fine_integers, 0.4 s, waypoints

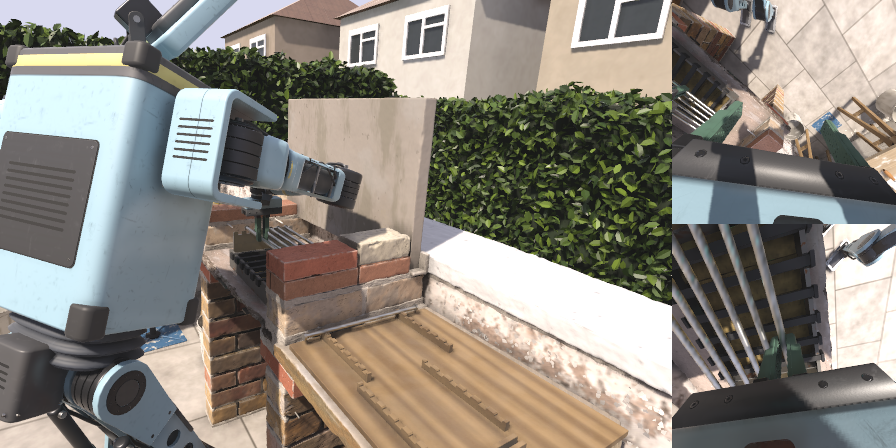R 456 -31 136, 0 -1 -100, -82 57 0, 9. L 342 308 400, 0 0 -100, 0 100 0, 110. Base. Camera -538 -707 506, 89 39 -26, 41 -91 5
45561,-3081,13553,14530,-27778,49,921,34198,30821,39999,35,-31394,14,11000,0,0,0

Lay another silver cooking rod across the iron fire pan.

45590,-3196,12606,14518,-27778,65,23,34183,30808,40009,33,-31396,12,11000,2,-2,0
